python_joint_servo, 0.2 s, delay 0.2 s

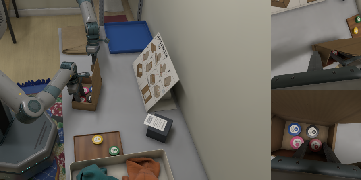R joints 52 22 -86 102 40 -84 80, 539 -47 797, 23 0 -97, 1 -100 0, 65. L joints 71 41 -95 104 72 -56 65, 588 126 889, 12 -33 -94, -3 -94 33, 0. Torso joints 820. Base. Camera 838 -1083 2092, 0 67 -74, 99 9 9
right.servo_j([0.903, 0.391, -1.504, 1.782, 0.702, -1.470, 1.399])
right.gripper.move(0.065)
left.servo_j([1.231, 0.711, -1.665, 1.812, 1.265, -0.973, 1.130])
left.gripper.move(0.000)
torso.move(0.820)
base.move(0.000, 0.000, 0.000)

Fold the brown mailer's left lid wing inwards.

right.servo_j([0.891, 0.389, -1.511, 1.761, 0.690, -1.448, 1.396])
left.servo_j([1.176, 0.644, -1.660, 1.904, 0.888, -0.961, 1.369])
torso.move(0.819)
